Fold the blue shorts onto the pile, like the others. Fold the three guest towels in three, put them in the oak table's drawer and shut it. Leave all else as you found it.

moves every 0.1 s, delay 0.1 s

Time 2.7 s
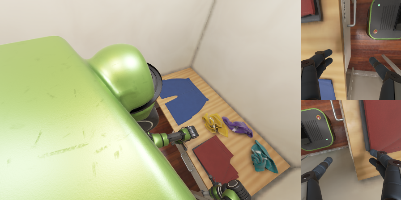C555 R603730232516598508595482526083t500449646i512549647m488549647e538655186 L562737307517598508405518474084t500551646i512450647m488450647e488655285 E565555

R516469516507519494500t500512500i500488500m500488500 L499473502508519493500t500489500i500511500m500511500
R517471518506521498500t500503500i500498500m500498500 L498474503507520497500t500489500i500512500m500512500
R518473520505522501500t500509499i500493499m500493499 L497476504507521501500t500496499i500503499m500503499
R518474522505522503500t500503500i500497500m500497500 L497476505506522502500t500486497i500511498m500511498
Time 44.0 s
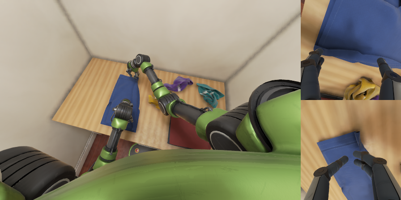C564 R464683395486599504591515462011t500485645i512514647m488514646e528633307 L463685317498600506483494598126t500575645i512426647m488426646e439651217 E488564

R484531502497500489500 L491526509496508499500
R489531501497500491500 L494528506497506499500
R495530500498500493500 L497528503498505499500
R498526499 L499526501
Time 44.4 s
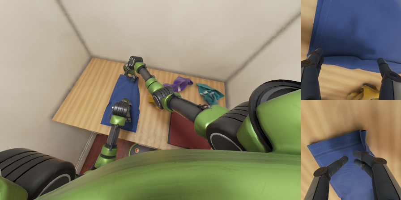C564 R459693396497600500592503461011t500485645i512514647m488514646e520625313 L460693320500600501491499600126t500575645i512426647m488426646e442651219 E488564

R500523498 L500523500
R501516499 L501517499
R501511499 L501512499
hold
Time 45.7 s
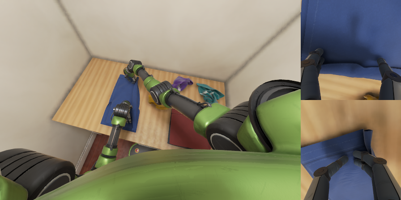C564 R459701396500600500592500462011t500485645i512514647m488514646e517620317 L460701320500600500493500600126t500575645i512426647m488426646e442651218 E488564

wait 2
R501499498 L501500499
R502499498 L503500499
R505499497 L506500498
R507499497 L508499498
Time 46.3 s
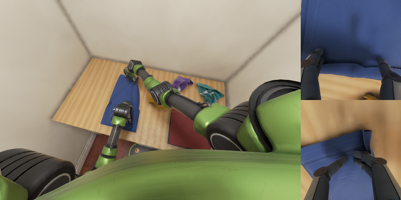C564 R459701395500600500592500462011t500485645i512514647m488514647e518620317 L460701320500600500493500600126t500575645i512426647m488426646e442651218 E488564

R510499497 L512499498
R512498497 L514499498
R514498496 L517500498
R515499496 L517500498
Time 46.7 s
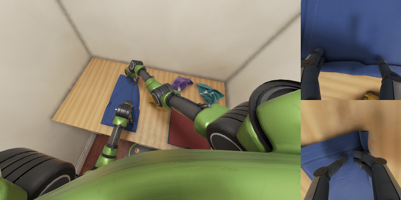C564 R462701395500600500592500461011t500485645i512514647m488514647e519623315 L463701320500600500493500600126t500575645i512426647m488426646e441651219 E488564

R515498496 L518500498
R515499496 L518499498
R514499496 L518499498
R514499496 L517499497
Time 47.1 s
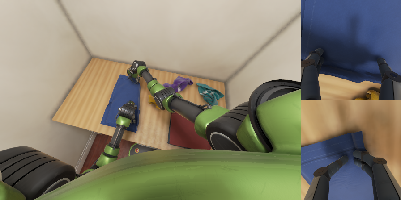C564 R467701394500600500592500461011t500485645i512514647m488514647e523628312 L469701319500600500493500600126t500575645i512426647m488426646e440651221 E488564

R512499496 L515500498
R511499497 L513500498
R508499497 L510499499
R506499498 L507499499
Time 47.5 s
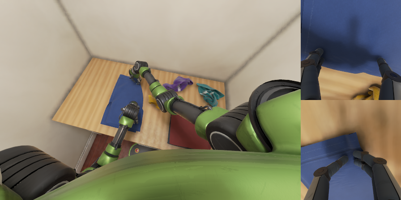C564 R470701393500600500592500462011t500485645i512514647m488514647e526630310 L473701319500600500493500600126t500575645i512426647m488426646e440652222 E488564

hold
hold
hold
hold
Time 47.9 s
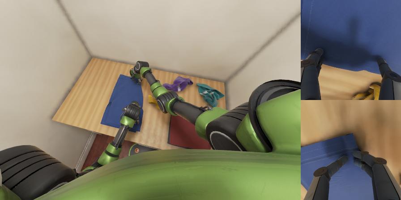C564 R471701393500600500592500462011t500485645i512514647m488514646e526630310 L475701319500600500493500600126t500575645i512426647m488426646e440652223 E488564

R500497499 L500498499
R500493499e500493501 L500494499e501494502
R500486499e500486501 L500487499e501487502
R501479499e500478501 L501479499e501479502
R501471499e500474501 L501471499e501475502
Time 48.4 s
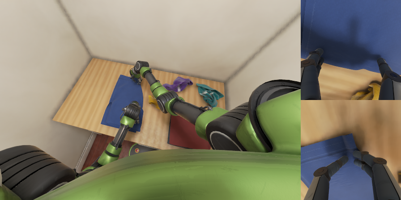C564 R471701393500600500592500462011t500485645i512514647m488514647e526631309 L475701319500600500493500600126t500575645i512426647m488426646e440652222 E488564

R501466499e500472500 L501466499e501473502
R500466499e500471501 L500467499e501472502
R500469499e500471501 L500469499e501472502
R500470499e499471501 L500471499e501472502
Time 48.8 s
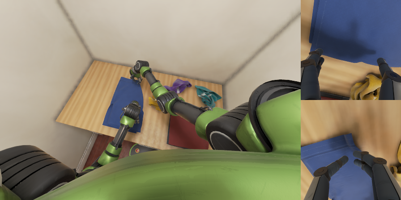C564 R471699393500600500592500462011t500485645i512514647m488514647e526631309 L475700319500600500493500600126t500575645i512426647m488426646e440652223 E488564

R500472499e500471501 L500472499e501472502
R500472499e500471501 L500472499e501472502
R501472499e500471501 L501472499e501472502
R501471499e500471501 L501472499e501472502
